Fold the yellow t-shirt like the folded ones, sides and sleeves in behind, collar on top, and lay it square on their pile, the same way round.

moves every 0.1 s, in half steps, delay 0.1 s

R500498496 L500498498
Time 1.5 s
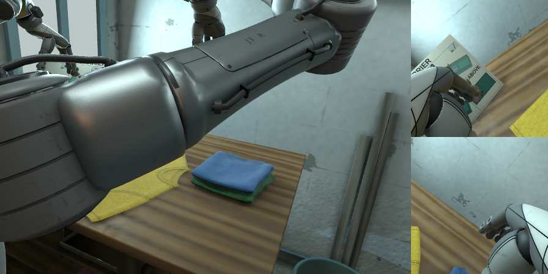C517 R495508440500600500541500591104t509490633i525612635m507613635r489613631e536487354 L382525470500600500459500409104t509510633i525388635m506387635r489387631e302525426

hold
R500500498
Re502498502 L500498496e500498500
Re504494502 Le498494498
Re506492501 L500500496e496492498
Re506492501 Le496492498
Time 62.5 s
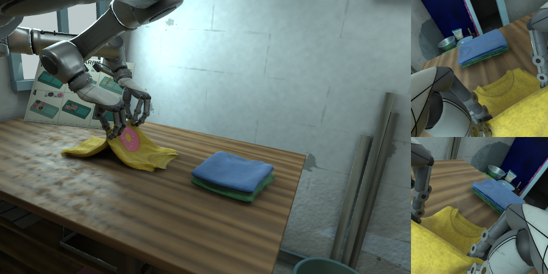C517 R433558444505598519599497488002t516535634i526552635m507555635r489552632e467471396 L440558474497598481404503528003t516462635i526446636m508440636r489448632e349500441

R504458498t505539482 L504458497t505461481
R504456498t505539482 L504456498t505461481
R504458498t505539482 L502458498t505461481
R504460498t505539482 L502458496t505461481
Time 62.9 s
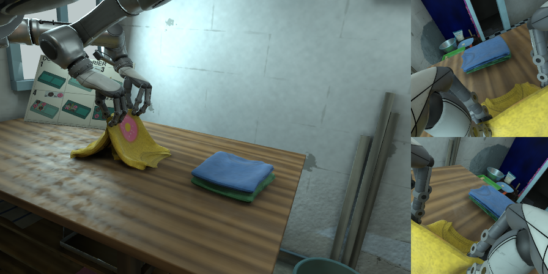C517 R434550444505598519599497488002t516535634i526552635m507555635r489552632e468467395 L440551474497598481404503528003t516462635i526446636m508440636r489448632e349496442

R502466498t505539482 L504466497t505461481
R502476496t505539482 L504476497t505461481
R502488498t505539482 L502486496t505461481
Rt505539482 Lt505461481
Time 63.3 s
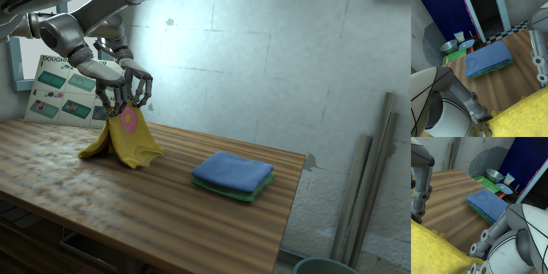C517 R434544444505598519599497488002t516535634i526552635m507555635r489552632e470462394 L441544474497598481404503528003t516462635i526446636m508440636r489448632e349492443

Rt505539482 Lt505461481
Rt505539482 Lt505461481
Rt505539482 Lt505461481
Rt505539482 Lt505461481
Rt505539482 Lt505461481
Rt505539482 Lt505461481
Rt505539482 Lt505461481
Rt505539482 Lt505461481
Rt505539482 Lt505461481
Rt505539482 Lt505461481
Rt505539482 Lt505461481
Rt505539482 Lt505461481
R502494496t505539482 L500496496t505461481
R502486496t505539482 L500486496t505461481
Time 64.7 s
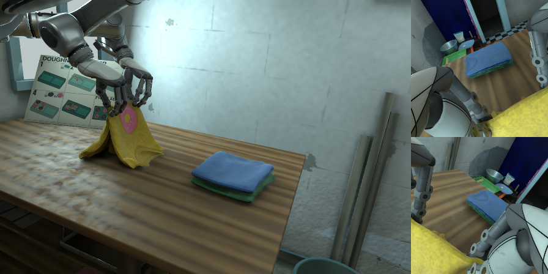C517 R434544444505598519599497487002t516535634i526552635m507555635r489552632e470462394 L441544474497598481404503528003t516462635i526446636m508440636r489448632e349492443

R500476496t505539482 L500474498t505461481
R502464496t505539482 L502464498t505461481
R504456497t505539482 L504456498t505461481
R504454498t505539482 L506454497t505461481e508474501
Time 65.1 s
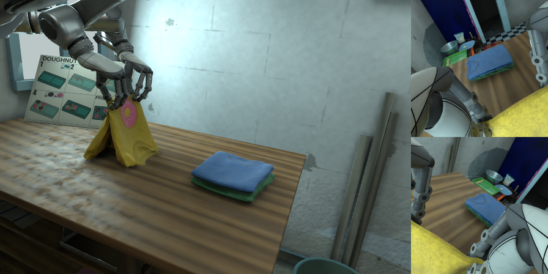C517 R434538444505598519599497487002t516535634i526552635m507555635r489552632e470459393 L441538474497598481404503528003t516462635i526446636m508440636r489448632e349490443

R504458498t505539482 L506456497t505461481
R508462499t505539482 L506460499t505461481
R510462499500498500500t505539482 L508462499500498500500t505461481
R512464497500494500500t505539482 L510464497500494500500t505461481
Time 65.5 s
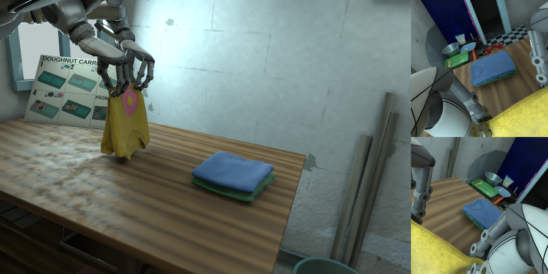C517 R436529444505598519599497488002t516535634i526552635m507555635r489552632e472453392 L442530475497598481404503528003t516462635i526446636m508440636r489448632e350485443

R515468496500490500500t505539482 L510466497500490500500t505461481
R521470496500488500500t505539482e516468488 L512468497500488500500t505461481
R529468497500488500500t505539482e516456482 L516470498500488500500t505461481
R533470496500488500500t505539482 L521472496500488500500t505461481
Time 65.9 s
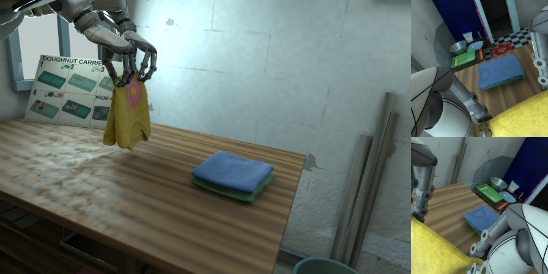C517 R440522444504598519600497496002t516535634i526552635m507555635r489552632e476444388 L445522475499598480402503519003t516462635i526446636m508440636r489448632e350480443

R539472495500488500500t505539482 L523474497502488500500t505461481
R543476495500488500500t505539482 L525476497502488500500t505461481
R543478495500488500500t505539482 L525476497500488500500t505461481
R537482496500490500500t505539482 L521482496500490498500t505461481
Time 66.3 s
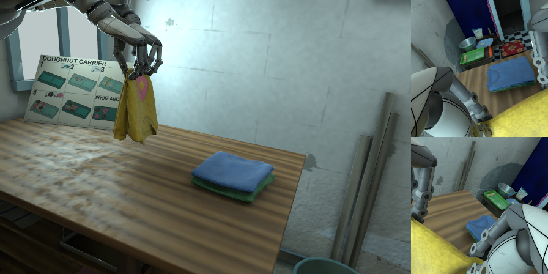C517 R448517444502598519600497505002t516535634i526552635m507555635r489552632e483439385 L450517475500598481401502511003t516462635i526446636m508440636r489448632e351478443

R525488497500494500500t505539482 L514488498500492498500t505461481
R513494495t505539482 Lt505461481
Rt505539482 Lt505461481
Rt505539482 L500498496t505461481
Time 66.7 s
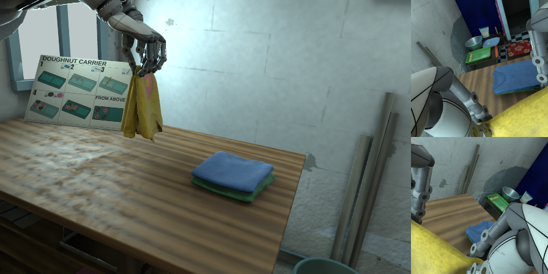C517 R452515444501598519600497508002t516535634i526552635m507555635r489552632e489437382 L452515475502598481400503507003t516462635i526446636m508440636r489448632e353477443

Rt505539482 Lt505461481
Rt505539482 Lt505461481
Rt505539482 Lt505461481
Rt505539482 Lt505461481
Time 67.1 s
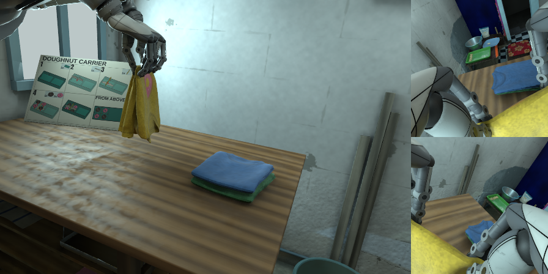C517 R452515444501598519600497508002t516535634i526552635m507555635r489552632e489437382 L453515475502598481400503507003t516462635i526446636m508440636r489448632e353477443

Rt505539482 Lt505461481
R500498498t505539482 Lt505461481
Rt505539482 Lt505461481
Rt505539482 Lt505461481
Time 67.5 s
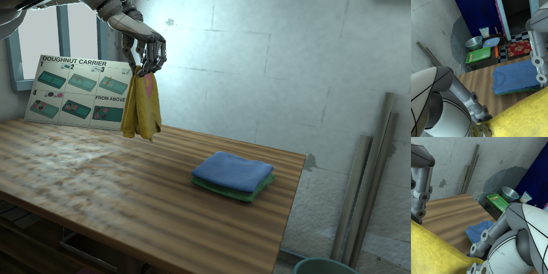C517 R452515444502598519600497508002t516535634i526552635m507555635r489552632e489437382 L453515475502598481400503507003t516462635i526446636m508440636r489448632e353477443

Rt505539482 Lt505461481
Rt505539482 Lt505461481
Rt505539482 Lt505461481
Rt505539482 Lt505461481
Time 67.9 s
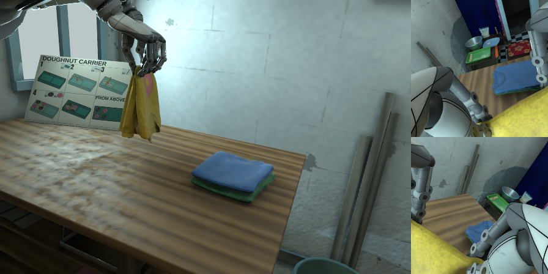C517 R452515444501598519600497508002t516535634i526552635m507555635r489552632e489437382 L453515475502598481400503507003t516462635i526446636m508440636r489448632e353477443

Rt505539482 Lt505461481
Rt505539482 Lt505461481
Rt505539482 Lt505461481
R508498497500496500500t505539482 L506498497500498500500t505461481
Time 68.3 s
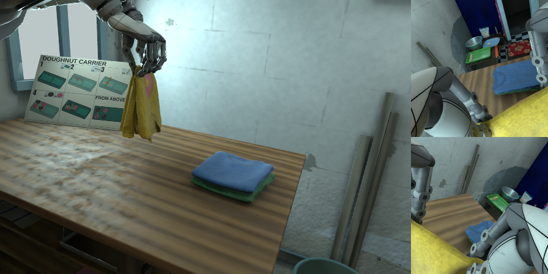C517 R452515444501598519600497508002t516535634i526552635m507555635r489552632e489437382 L453515475502598481400503507003t516462635i526446636m508440636r489448632e353477443

R521498496500492500500t505539482 L512496497500494500500t505461481
R533496496500490500500t505539482 L521496496502490500500t505461481
R543494497502488500500t505539482 L529496495502488500500t505461481e518492500
R545496495502488500500t505539482 L531494496500486500500t505461481e522492501
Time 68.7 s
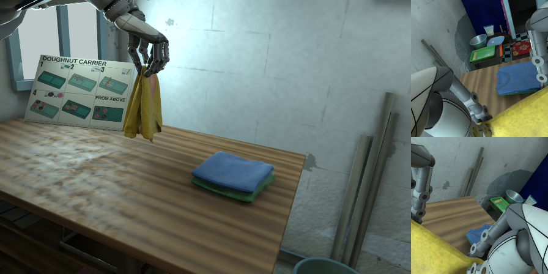C517 R458515444500598519599497516002t516535634i526552635m507555635r489552632e495436379 L457515475503598481400503500003t516462635i526446636m508440636r489448632e354476443

R547496496500486500500t505539482 L531494496500486498500t505461481e520494500
R544496499500486498500t505539482 L529498495500486498500t505461481e518500500
R544494499500486498500t505539482 L529496495502486498500t505461481
R545496497500486500500t505539482 L529496495502488498500t505461481
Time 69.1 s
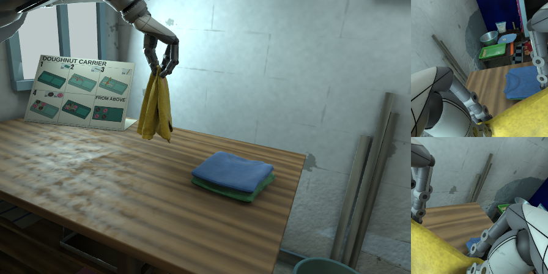C517 R467515444499598519597496524002t516535634i526552635m507555635r489552632e502435376 L463515475505598481401504491002t516462635i526446636m508440636r489448632e357475443

R544496499500488500500t505539482 L529496495500488498500t505461481
R544496499500488498500t505539482 L529496495500486498500t505461481
R544498499502486498500t505539482 L529498495502486500500t505461481
R544498499502486500500t505539482 L529496495502486500500t505461481
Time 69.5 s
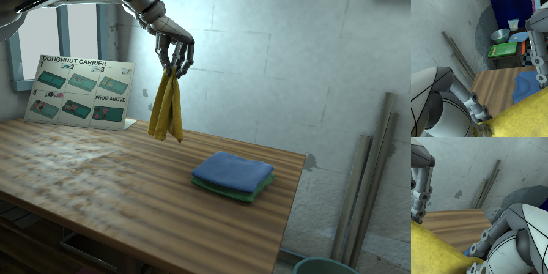C517 R478514444498598519593495535002t516535634i526552635m507555635r489552632e513435369 L470515475508598483402504480002t517461635i527446636m508440636r489448632e361474443

R546496499500486500500t505539482 L531496496500486498500t505461481m497514493
R544496499500486498500t505539482 L531498496500486498500t505461481
R542498501500486498500t505539482 L529498495500486498500t505461481
R542498501500488500500t505539482 L527496495502486498500t505461481
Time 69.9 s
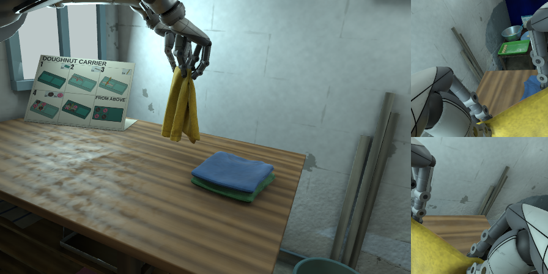C517 R488514445497598519589494545002t516535634i526552635m507555635r489552632e521436363 L477514474511598483405505469002t517461635i527446636m505441636r489448632e365473443

R544498501502488500500t505539482 L529498493502486498500t505461481
R544496501502486498500t505539482 L531498494502486498500t505461481e530492498
R542496501500486498500t505539482 L529498495502486498500t505461481
R542498501502486500500t505539482 L527496495500486498500t505461481
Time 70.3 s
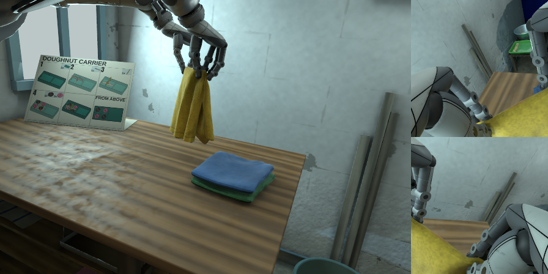C517 R498514446495598519584494554002t516536634i526552635m507555635r489552632e528437357 L484514474513598486409506459001t517461635i527446636m505441636r489448632e370471442

R542500503502486500500t505539482 L529498493500486498500t505461481
R544498503502484498500t505539482 L529498493502486498500t505462481
R544496503502484498500t505539482 L529498493502484498500t505462481
R542498503502486498500t505539482e521510478 L527500493502484498500t505462481
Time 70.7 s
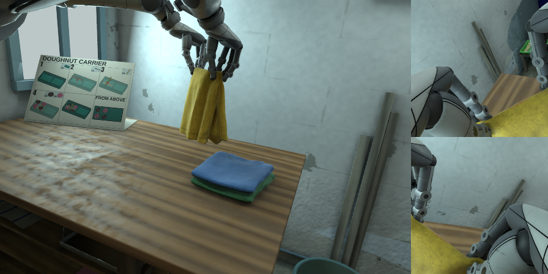C517 R508514447494598519577493563002t516536634i526552635m507555635r489552632e535439350 L491514473516598488414507450001t517461635i527446636m505441636r489448632e375471441

R540498505502486498500t505539482 L527498495502486498500t505462481
R541498507502484498500t505539482 L529498493502486498500t505462481
R544498505502484498500t505539482 L529498493502484498500t505462481
R542500505502486498500t505539482 L529500493502484498500t505462481
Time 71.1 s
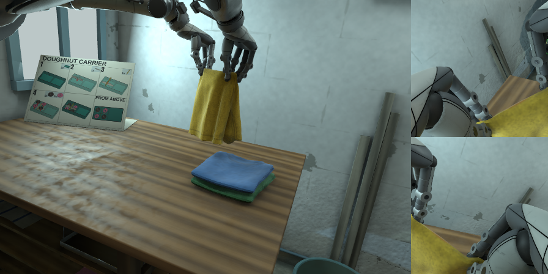C517 R517514449493598519569491572002t516536634i526552635m507555635r489552632e540442345 L498514472518598490420508440001t517461635i527446636m505441636r489448632e381471440

R542498505502486498500t505539482 L527500493502484496500t505462481
R540498505502486500500t505539482 L527500493502486496500t505462481
R542500505502486500500t505539482 L527500495502486498500t505462481
R541500507504484498500t505539482 L529500493502486498500t505462481e540498487
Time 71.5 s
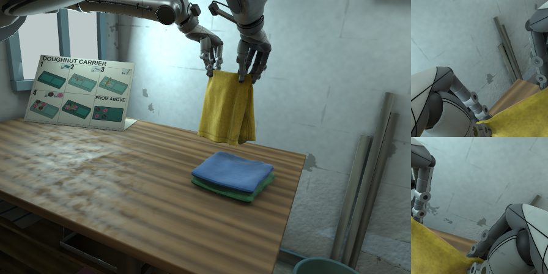C517 R527515450492598519561490579002t516536634i526552635m507555635r489552632e544445340 L505515471520598494428510432001t517461635i527446636m505442636r489448632e388472438

R541500507504484498500t505539482 L529500493502484498500t505462481
R539498507502486498500t505539482 L529498493502484498500t505462481
R539498507502486498500t505539482 L529498495502486498500t505462481
R539500509502484498500t505539482 L529500495502486498500t505462481
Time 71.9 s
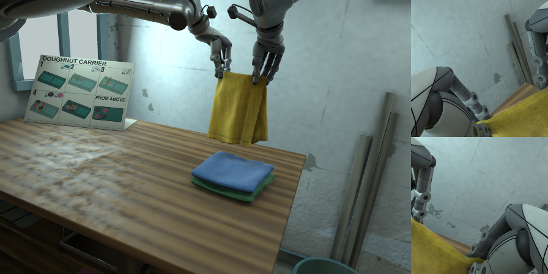C517 R536515452491598520553488584002t516536634i526552635m507555635r489552632e546449338 L511515471521598497435512425001t517461635i527446636m505442636r489448632e394471436

R539502509502484498500t505539482 L529502495502484498500t505462481
R539502507504486498500t505539482 L531502496504486498500t505462481
R537504506504488498500t505539482 L531504496504488497500t505462481
R537506506504490498500t505539482 L531508496504488497500t505462481
